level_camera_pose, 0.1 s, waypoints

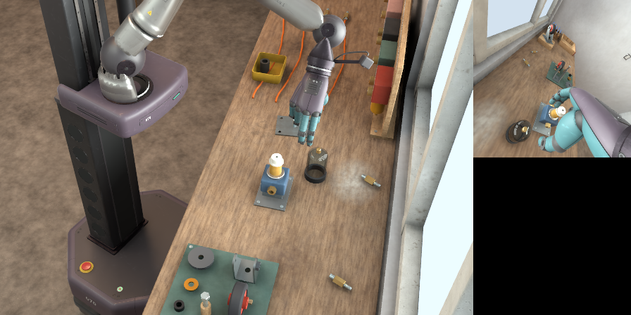R 189 1002 1093, 0 100 0, -39 0 -92, 69, tips 14 5 124, 24 88 125, 7 88 125, -10 40 66, -21 39 59. Base. Camera 1179, 1 71 70, 100 -1 0
R547751523500600500461500408069t500500500i500500500m500500500r500500500l500500500 B500500500

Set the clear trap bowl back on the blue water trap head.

R554759527500600500506500400069 B500501500
